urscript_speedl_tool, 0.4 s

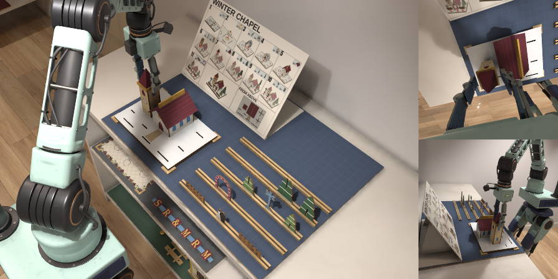R -190 930 1011, 0 100 0, 66 0 -75, 64. Base. Camera 1914, 0 77 64, 100 0 0

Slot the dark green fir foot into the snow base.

speedl(in_tool([0.015, 0.002, -0.104, 0.00, 0.00, 0.10]), a=5)
rq_move(211)
set_base([0.000, 0.000, 0.000])
